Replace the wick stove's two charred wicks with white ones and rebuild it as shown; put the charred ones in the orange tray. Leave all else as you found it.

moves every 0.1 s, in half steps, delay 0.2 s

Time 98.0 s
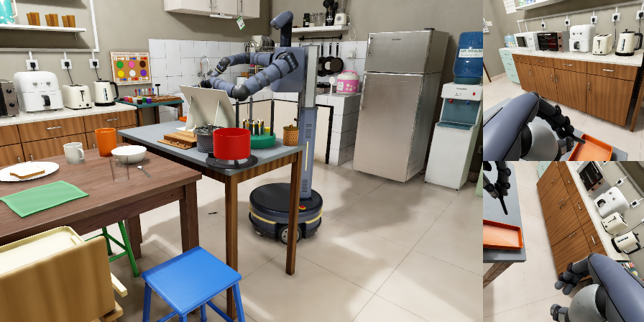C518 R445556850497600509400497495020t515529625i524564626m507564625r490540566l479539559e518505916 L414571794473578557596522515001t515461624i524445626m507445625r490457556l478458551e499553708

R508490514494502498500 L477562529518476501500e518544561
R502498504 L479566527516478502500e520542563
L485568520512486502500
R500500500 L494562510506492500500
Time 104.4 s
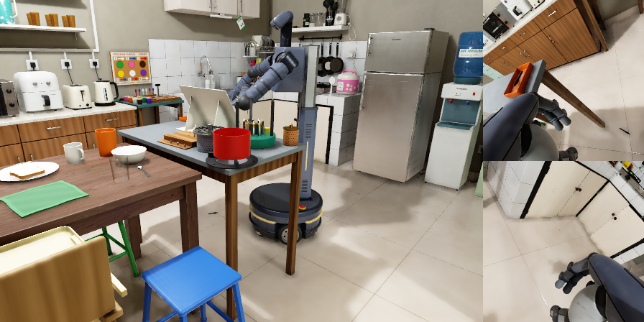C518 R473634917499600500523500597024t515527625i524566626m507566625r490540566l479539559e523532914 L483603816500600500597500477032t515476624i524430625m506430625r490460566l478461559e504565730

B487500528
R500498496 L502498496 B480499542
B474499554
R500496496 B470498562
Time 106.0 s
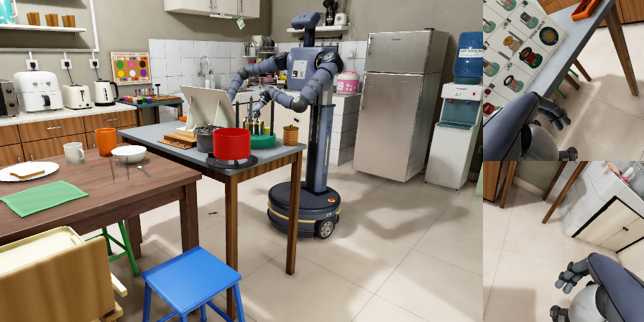C518 R458634854499600500469500595024t515527625i524566626m507566625r490540566l479539559e502533877 L519603773499600500595501531032t515476624i524430625m506430625r490460566l478461559e581565709

hold
hold
R500500500 B500500500
R500506500 L500506500
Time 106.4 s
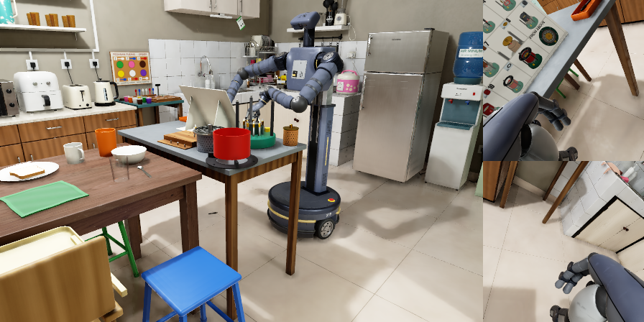C518 R458634854499600500469500595024t515527625i524566626m507566625r490540566l479539559e502533878 L518603773500600500595500530032t515476624i524430625m506430625r490460566l478461559e581565710

R500512500e500512500 L500512500e500512500
R500518500e501520503 L500520500e498522499
R500522500e501526503 L500524500e498528499
R500528500e500530500 L500528500e500530500
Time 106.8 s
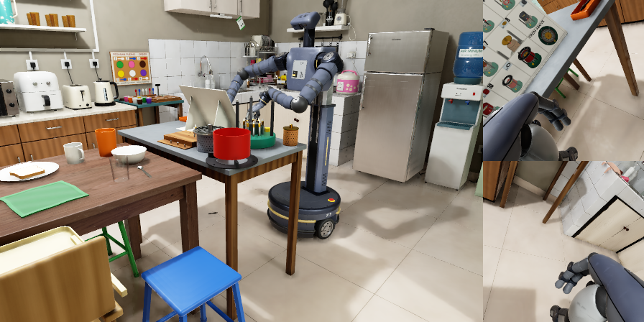C518 R458636854499600500469500595024t515527625i524566626m507566625r490540566l479539559e502535878 L518605773500600500595500530032t515476624i524430625m506430625r490460566l478461559e581568710

R500536500e500536500 L500534500e500536500
R501542498e500542500 L500542500e500542500
R500548500e499546497 L500548500e503544499
R500552500e499546494 L500552500e504544500
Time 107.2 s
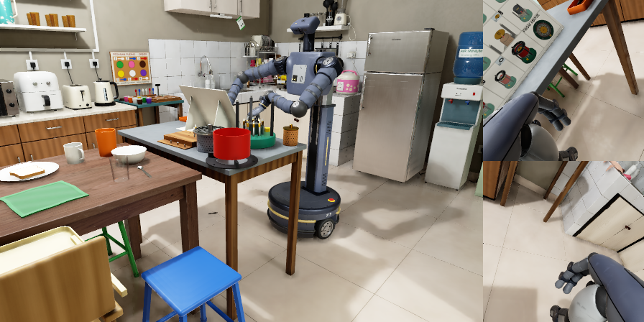C518 R458644855499600500470500595024t515527625i524566626m507566625r490540566l479539559e502543878 L518612773500600500595500530032t515476624i524430625m506430625r490460566l478461559e581575710

R500544500e499542497 L501546498e503542499
R500540500e500540500 L501542498e501540498
R500538500e500540500 L500538500e500540500
R501540498e500540500 L500538500e500540500
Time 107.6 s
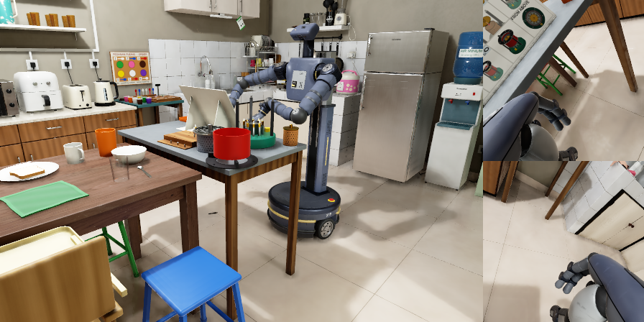C518 R458655854499600500470500595024t515527625i524566626m507566625r490540566l479539559e502553877 L518624773500600500595500530032t515476624i524430625m506430625r490460566l478461559e582585710

R500540500e500540500 L500540500e500540500
R500536500e501538503 L500538500e500540500
R502538501e501540503 L501538498e500540500
R500540500e500540500 L500540500e500540500
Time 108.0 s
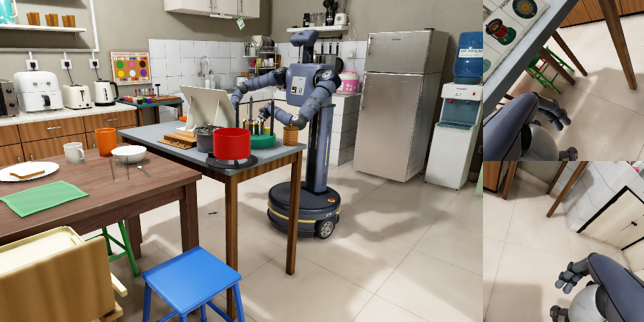C518 R458663854500600500469500595024t515527625i524566626m507566625r490540566l479539559e502562877 L518632773500600500595500530032t515476624i524430625m506430625r490460566l478461559e582594710

R500540500e500540500 L500540500e500540500
R500538500e500538500 L500538500e500540500
R500540500e500540500 L500540500e500540500
R500540500e500540500 L500540500e500540500
